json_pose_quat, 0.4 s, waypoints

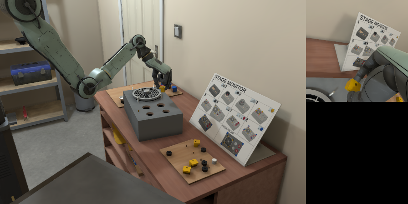R 672 -15 208, 0 0 -100, 64 -77 1, 12, tips 20 34 149, 21 76 150, 8 54 75, -13 52 67. Base. Camera -69 -1046 747, 49 75 -45, 83 -56 -2
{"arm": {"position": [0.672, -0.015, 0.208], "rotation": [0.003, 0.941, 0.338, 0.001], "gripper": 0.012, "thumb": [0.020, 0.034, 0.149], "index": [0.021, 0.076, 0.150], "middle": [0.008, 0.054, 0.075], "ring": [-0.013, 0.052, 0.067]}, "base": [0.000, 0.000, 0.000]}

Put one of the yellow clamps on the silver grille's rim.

{"arm": {"position": [0.682, 0.020, 0.193], "rotation": [0.001, 0.969, 0.248, 0.002], "gripper": 0.000, "thumb": [0.022, 0.050, 0.145], "index": [0.023, 0.061, 0.146], "middle": [0.008, 0.054, 0.076]}}
